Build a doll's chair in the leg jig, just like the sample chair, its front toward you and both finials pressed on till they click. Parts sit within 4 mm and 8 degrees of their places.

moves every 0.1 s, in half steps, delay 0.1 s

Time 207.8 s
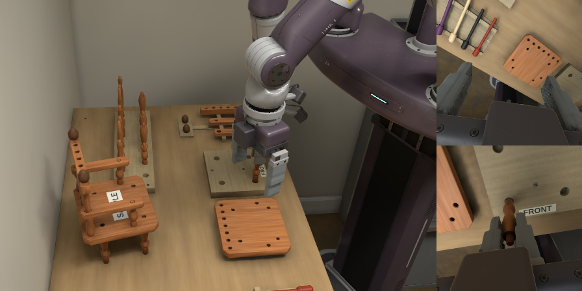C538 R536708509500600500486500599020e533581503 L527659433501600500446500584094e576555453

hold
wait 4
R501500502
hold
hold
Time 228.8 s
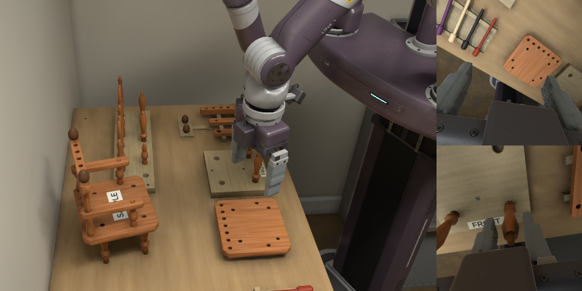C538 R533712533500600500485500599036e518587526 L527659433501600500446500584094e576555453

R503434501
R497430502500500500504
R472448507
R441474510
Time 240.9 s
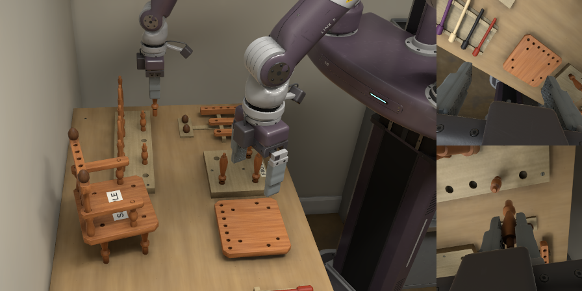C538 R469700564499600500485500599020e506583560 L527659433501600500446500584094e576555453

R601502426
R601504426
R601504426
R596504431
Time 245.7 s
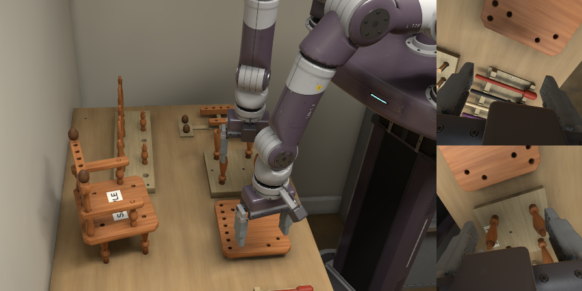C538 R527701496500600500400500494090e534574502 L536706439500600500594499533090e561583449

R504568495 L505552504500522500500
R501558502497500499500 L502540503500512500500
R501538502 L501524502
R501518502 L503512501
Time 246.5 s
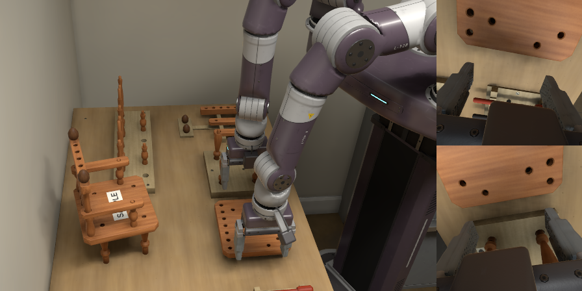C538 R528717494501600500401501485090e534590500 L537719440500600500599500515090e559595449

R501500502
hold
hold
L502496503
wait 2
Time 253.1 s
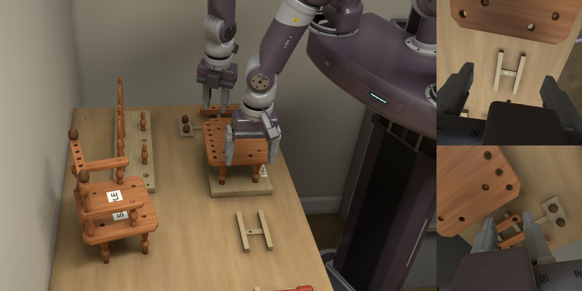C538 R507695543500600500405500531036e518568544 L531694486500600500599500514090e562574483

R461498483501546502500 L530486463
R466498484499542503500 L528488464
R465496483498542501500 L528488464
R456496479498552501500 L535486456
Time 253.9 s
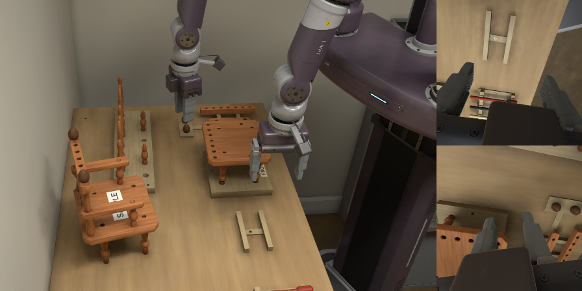C538 R487696534501600500457500590036e509571538 L544688467500600500599500514090e568565470

R411534458499548503500 L533486457
R421542461499528503500 L526488465
R437542469 L521490472
R456532479 L518492479
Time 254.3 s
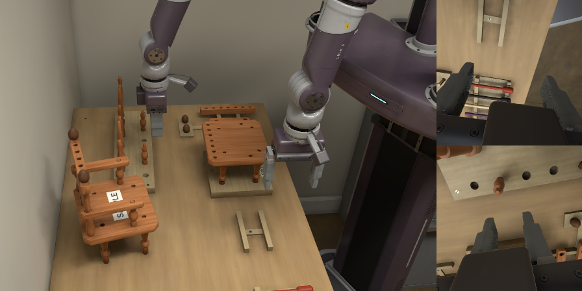C538 R469704526501600501486500599036e505584534 L550685458500600501599500514090e572561464

R472520486 L513496486
R487508493
R496502497 L503498498
hold
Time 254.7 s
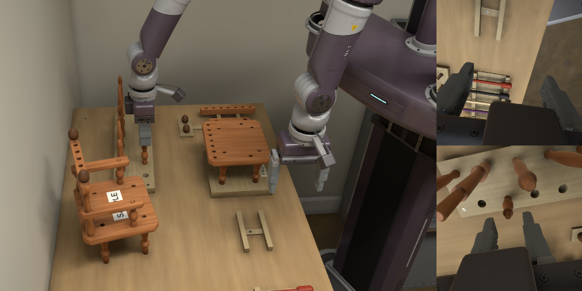C538 R464708524500600500486500599036e503592533 L552685456500600500599500514090e574560461

hold
R502518499
R502540499
R502554499
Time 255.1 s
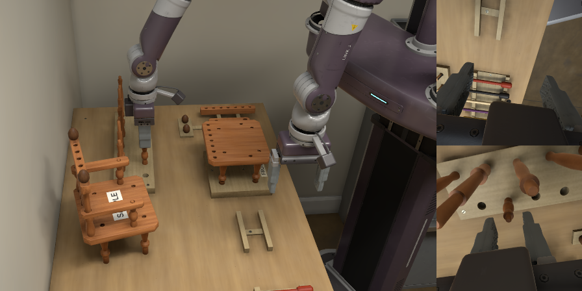C538 R464711523500600500485500599036e502594533 L552684456500600500599500514090e574560461

R499552498 L503498501
R500544500
R502534499
R502520499
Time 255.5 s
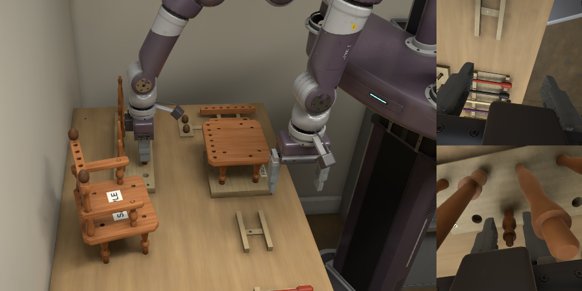C538 R463721523500600500485500599036e501604532 L552684456500600500599500514090e574560461

R502510499500500500464
R503502501
hold
hold
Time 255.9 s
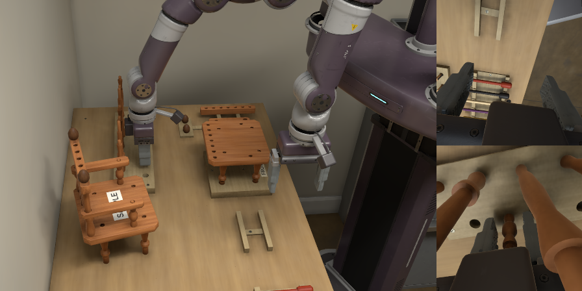C538 R463724523500600500485500599036e501608532 L552684456500600500599500514090e574560461

hold
hold
hold
hold
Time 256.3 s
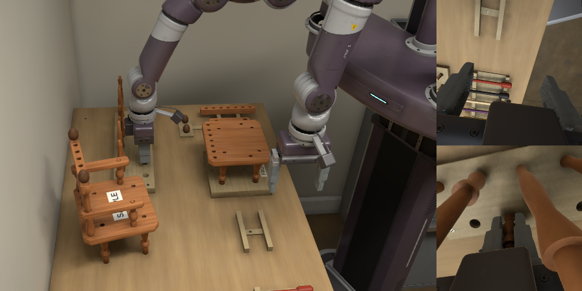C538 R463724523500600500485500599017e501608532 L552684456500600500599500514090e574560461

R502494499
R502474499
R506450499
R516430491
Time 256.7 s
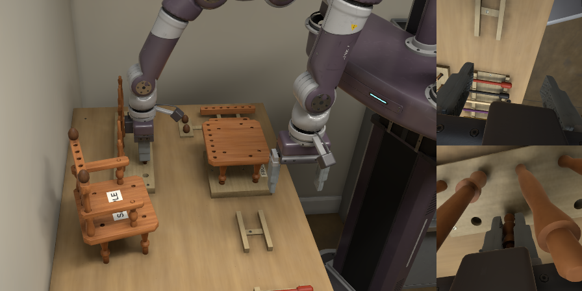C538 R463720523500600500485500599016e501606532 L552684456500600500599500514090e574560461

R528422480
R553424459
R575428442
R589432433
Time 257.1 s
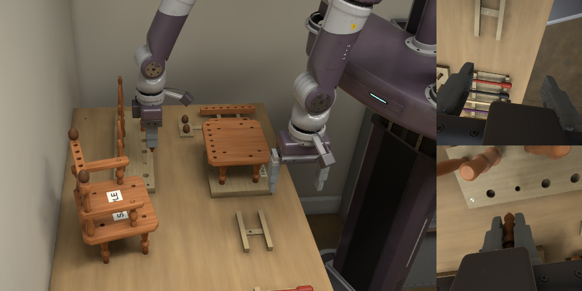C538 R471705517499600500485500599016e504590529 L552684456500600500599500514090e574560461

R593434433
R597438440
R603444447
R615460468
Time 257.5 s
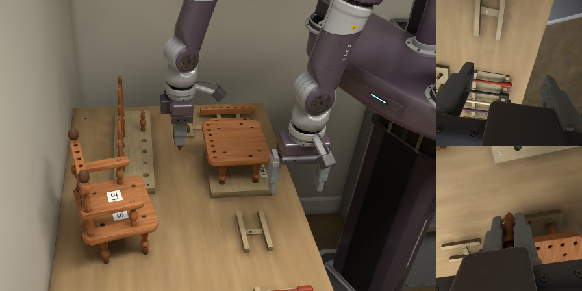C538 R489692504499600500485500599016e516573519 L552684456500600500599500514090e574560461

R627478489
R629492506
R624500518
R609504520
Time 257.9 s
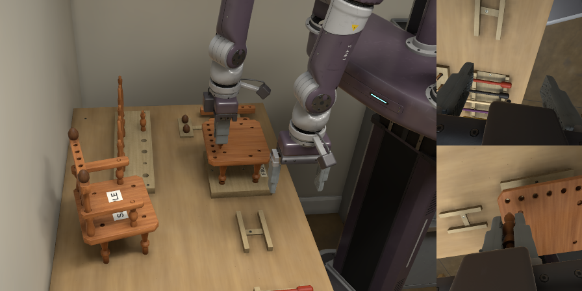C538 R514688501499600500485500599016e528563513 L552684456500600500599500514090e574560461

R588508515
R558514509
R531518506
R514514504
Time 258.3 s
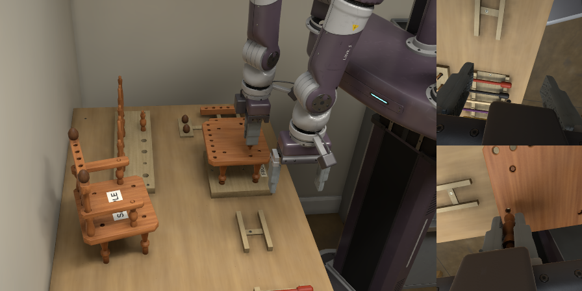C538 R530691504500600500485500599016e534563507 L552684456500600500599500514090e574560461

hold
hold
hold
R502500499
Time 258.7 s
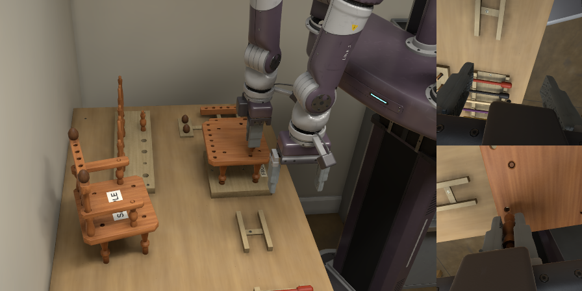C538 R531692504500600500485500599016e534565506 L552684456500600500599500514090e574560461

R501504497
R501508497
R499508498
R500508500
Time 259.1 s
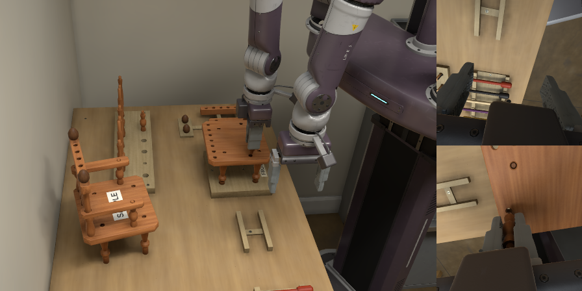C538 R531694503500600500485500599016e534566505 L552684456500600500599500514090e574560461

R501508502
R503508501
R503510501
R503510501
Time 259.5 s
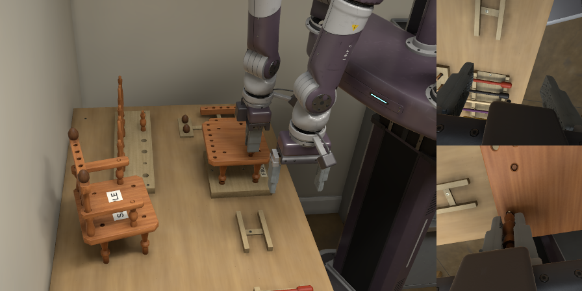C538 R531696503500600500485500599016e533568505 L552684456500600500599500514090e574560461

R501510502
R501506502
hold
hold
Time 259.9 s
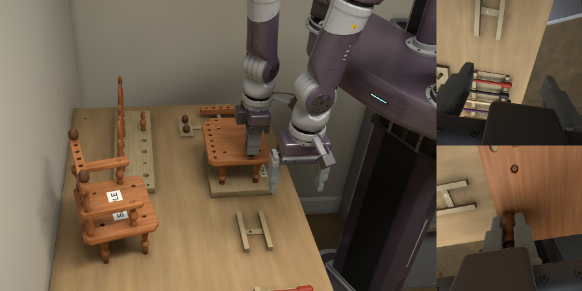C538 R531698503500600500485500599016e532570504 L552684456500600500599500514090e574560461

R503498501
hold
R503498501500500500516
hold
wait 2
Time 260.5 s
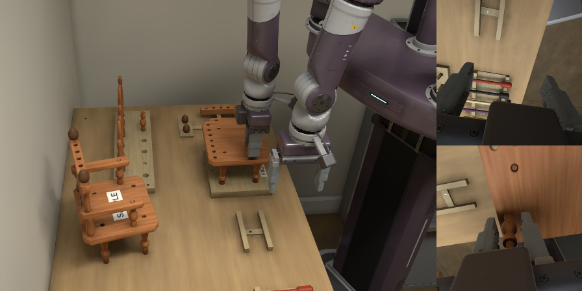C538 R531698503500600500485500599032e532570504 L552684456500600500599500514090e574560461

R501486502
R501464502
R501442502
R503426501
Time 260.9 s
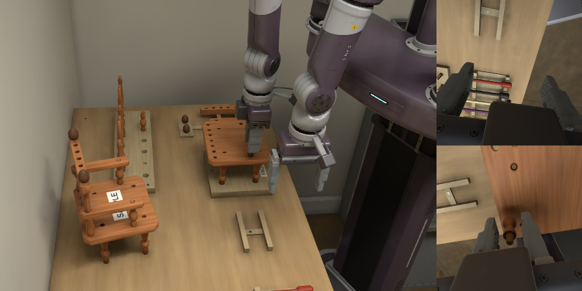C538 R531693503500600500485500599032e533567505 L552684456500600500599500514090e574560461

R496430505500500500504
R484454516
R460488531
R434514550
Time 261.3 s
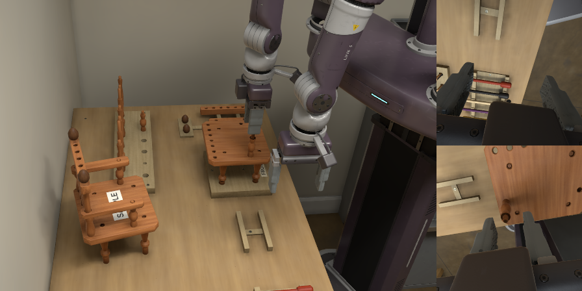C538 R528681506500600500485500599036e538555513 L552684456500600500599500514090e574560461

R417530564
R408534574
R406536575
R405536576
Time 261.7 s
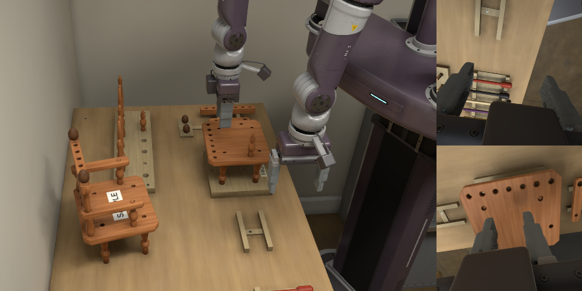C538 R510687519501600500485500599036e525560523 L552684456500600500599500514090e574560461

R405536576
R405536576
R402536575
R400536576
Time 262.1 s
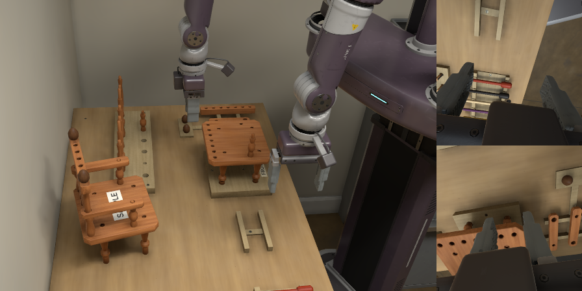C538 R491695535501600499485501599036e512569537 L552684456500600500599500514090e574560461

R403538577
R405536576
R411534570
R421528560
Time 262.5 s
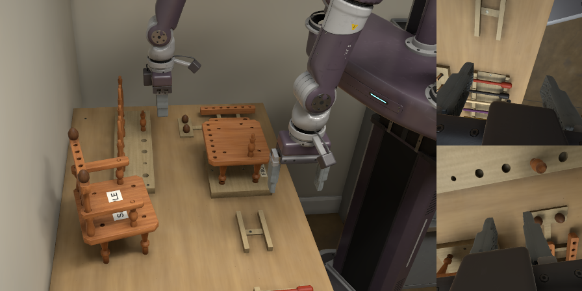C538 R470703551501600499485501599036e503582550 L552684456500600500599500514090e574560461

R438522548
R457516533
R476508518
R492502507
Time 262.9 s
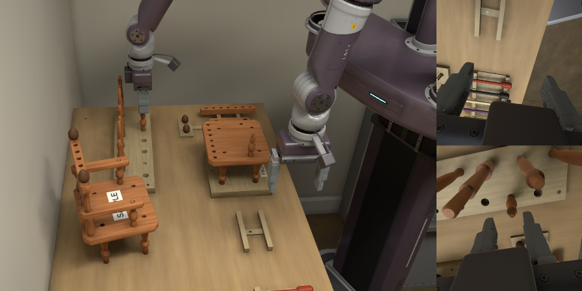C538 R459708560501600500485500599036e500593557 L552684456500600500599500514090e574560461

hold
hold
R503520501
R503542501
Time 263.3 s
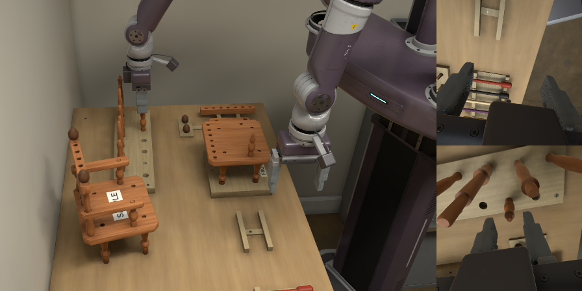C538 R458708560500600500485500599036e500594557 L552684456500600500599500514090e574560461

R504552500
R504552500
R504546500
R503536501
